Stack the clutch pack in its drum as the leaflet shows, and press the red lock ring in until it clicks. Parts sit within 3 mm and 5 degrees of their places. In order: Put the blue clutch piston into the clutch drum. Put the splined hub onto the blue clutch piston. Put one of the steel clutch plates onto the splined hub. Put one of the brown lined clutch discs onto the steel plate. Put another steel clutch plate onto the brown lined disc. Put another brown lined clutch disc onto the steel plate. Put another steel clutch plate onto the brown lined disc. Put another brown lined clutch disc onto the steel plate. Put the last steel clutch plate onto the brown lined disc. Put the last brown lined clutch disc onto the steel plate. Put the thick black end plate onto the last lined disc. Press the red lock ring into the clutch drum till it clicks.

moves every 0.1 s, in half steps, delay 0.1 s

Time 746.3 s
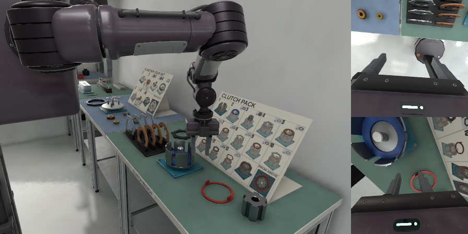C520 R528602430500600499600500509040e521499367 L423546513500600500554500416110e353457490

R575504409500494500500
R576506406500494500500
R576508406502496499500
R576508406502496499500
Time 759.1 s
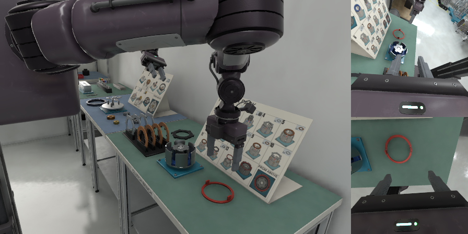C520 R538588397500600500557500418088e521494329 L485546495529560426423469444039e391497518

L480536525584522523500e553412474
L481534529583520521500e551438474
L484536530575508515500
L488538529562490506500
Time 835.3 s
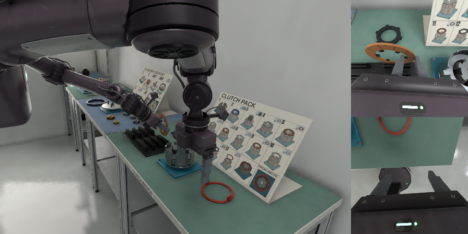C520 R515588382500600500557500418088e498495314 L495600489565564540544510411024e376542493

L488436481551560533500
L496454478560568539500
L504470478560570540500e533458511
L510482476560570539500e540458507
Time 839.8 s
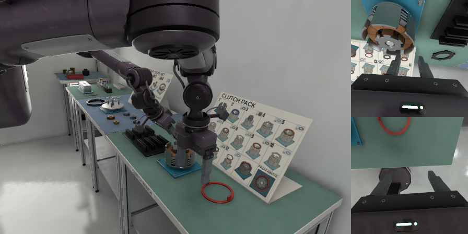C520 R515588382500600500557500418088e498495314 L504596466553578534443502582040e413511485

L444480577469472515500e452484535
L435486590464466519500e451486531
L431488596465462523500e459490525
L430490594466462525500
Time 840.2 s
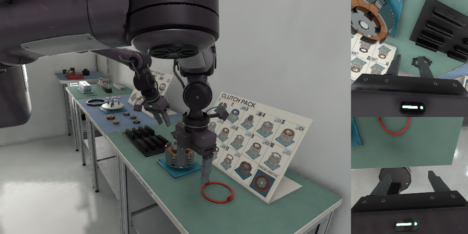C520 R515588382500600500557500418088e498495314 L491592484534591523425512565040e402508493

L429488592468462526500
L433488589473462527500
Re502500506 L440488578478464523500e520480490
L450488563481470520500e529474485
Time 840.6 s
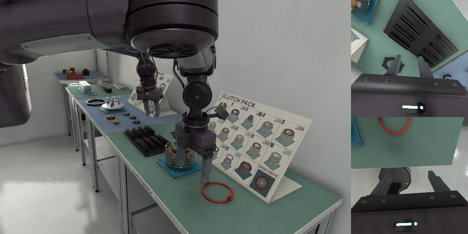C520 R515588382500600500557500418088e498495314 L477590505510599508407507537040e397506496

L465488544488480514500e532478482
L478492525495488510500
L489496512497494505500
hold
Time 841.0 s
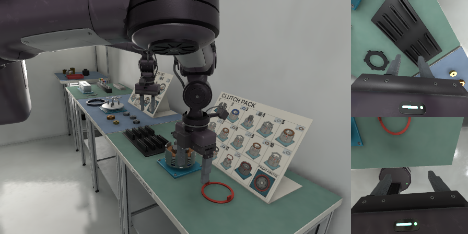C520 R515588382500600500557500418088e498494314 L470588514500600500403500524040e401501494

hold
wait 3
L497500497
L496500495
hold
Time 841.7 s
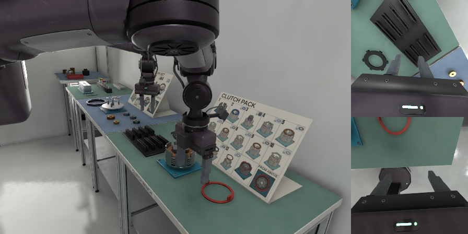C520 R515588382500600500557500418088e498494314 L470588514500600500403500523040e401502494

hold
hold
B502500500
B508500500
B516500500
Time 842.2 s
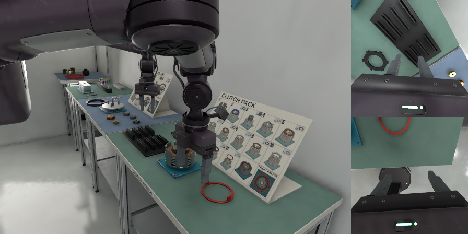C520 R515588382500600500557500418088e498494315 L470588514500600500403500523040e401502494

B525499500
B532499500
B536499500
B538499500
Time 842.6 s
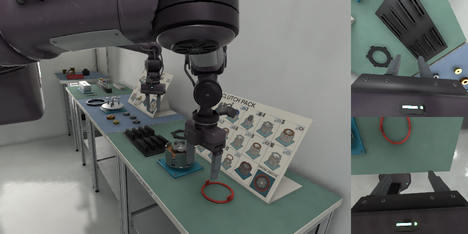C520 R523588388500600500557500418088e507494321 L479588519500600500403500523040e411502499

B539499500
B538500500
B534500500
B528500500
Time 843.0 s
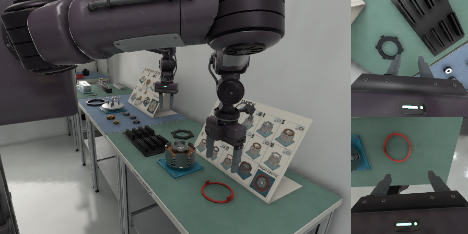C520 R539588397500600500557500418088e521494329 L494589528500600500403500523040e425502508

B522499500
B514499500
hold
hold
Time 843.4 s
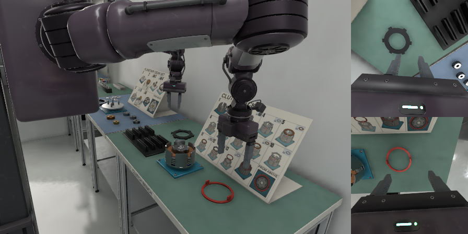C520 R547589402500600500557500418088e530494334 L503589534500600500403500523040e433501514

hold
hold
hold
hold
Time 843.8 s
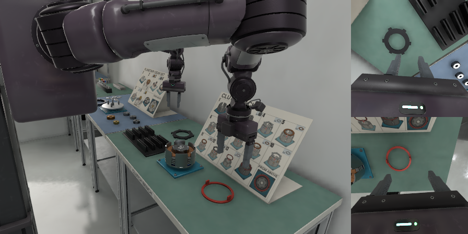C520 R546588401500600500557500418088e530494334 L502588533500600500403500523040e433501514

hold
hold
hold
hold
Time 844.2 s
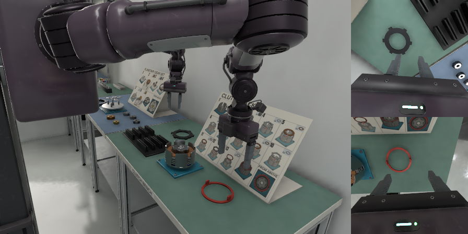C520 R547588402500600500557500418088e530494334 L503589534500600500403500523040e433502514

L497510497
L499528498e518506490
L499550498500502500500e519518488
L499566498e521534487
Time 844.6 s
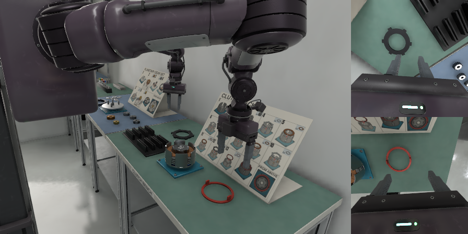C520 R547588402500600500557500418088e530494334 L503591533500600500403500523040e434502513

L499576496500502500500e526540482
L499570496
L497554497502502499500
L498532499
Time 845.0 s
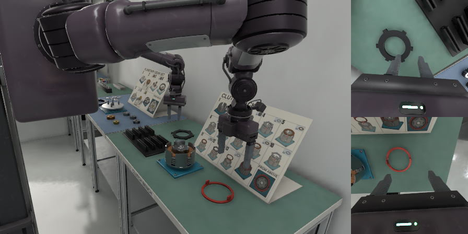C520 R547588402500600500557500418088e530494334 L503607533499600499403500525040e438509511

L498514499
hold
L497498497
hold
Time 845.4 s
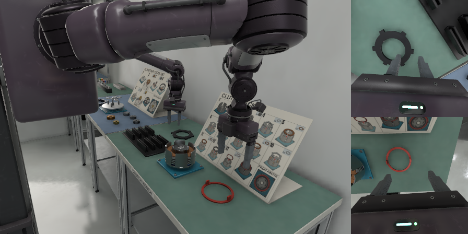C520 R547588402500600500557500418088e530494334 L503612533500600500403500525040e439512510

hold
L497506497
L497516497
L495530497499498498500
L496540499
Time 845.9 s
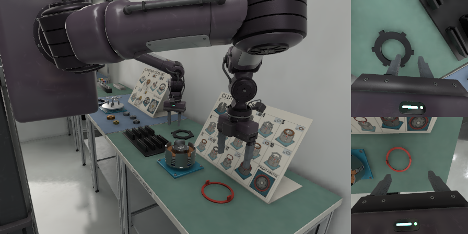C520 R547588402500600500557500418088e530494334 L503614533500600500403500526040e439513509

L496542499500498500500
L499534498
L497522497
L497514497
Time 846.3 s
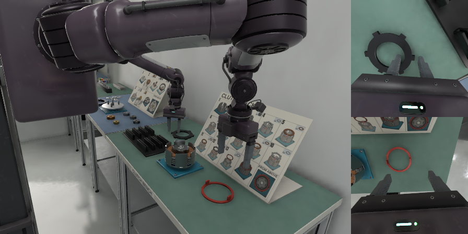C520 R547588402500600500557500418088e530494334 L504623533500600500403500524040e442519506

hold
hold
hold
hold
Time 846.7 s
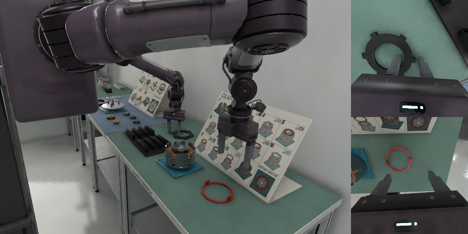C520 R547588402500600500557500418088e530494334 L504625533500600500403500524040e443520505

L495498497500500500460
hold
hold
hold
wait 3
